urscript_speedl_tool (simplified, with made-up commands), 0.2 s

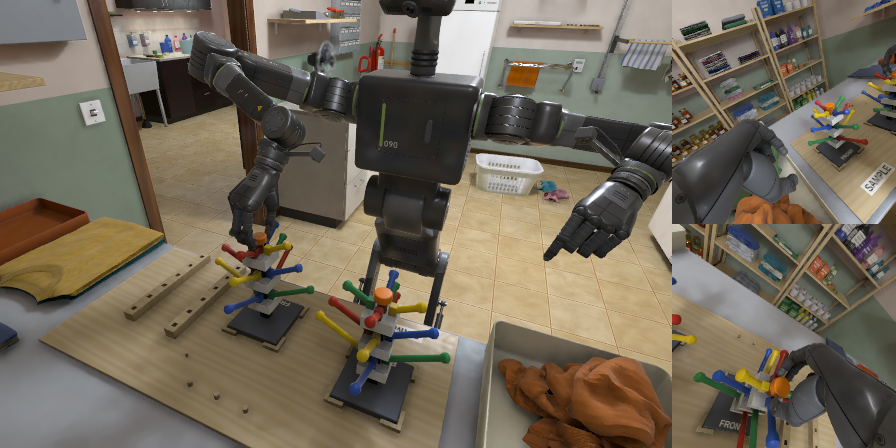R -149 399 630, 0 100 1, -58 0 -82, 33, tips 15 23 124, 23 71 125, 6 71 125, -10 41 63, -21 39 58. L 365 331 493, -42 91 2, 61 26 75, 18, tips 15 -24 124, 16 -70 125, 6 -44 74, -10 -40 66, -22 -39 60. Base. Camera 644, 1 50 86, 100 -2 0

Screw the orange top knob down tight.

right: speedl(in_tool([-0.002, -0.001, -0.003, -0.01, 0.02, -1.78]), a=5)
right: rq_move(166)
right: set_thumb([0.000, 0.000, 0.000])
right: set_index([0.000, 0.000, 0.000])
right: set_middle([0.000, 0.000, 0.000])
right: set_ring([0.000, 0.000, 0.009])
right: set_little([0.000, 0.000, 0.000])
left: speedl(in_tool([0.002, 0.000, 0.000, 0.00, 0.00, 0.00]), a=5)
left: rq_move(208)
left: set_thumb([0.000, 0.000, 0.000])
left: set_index([0.000, 0.000, 0.000])
left: set_middle([0.000, 0.000, 0.000])
left: set_ring([0.000, 0.000, 0.000])
left: set_little([0.000, 0.000, 0.000])
set_base([0.000, 0.000, 0.00])
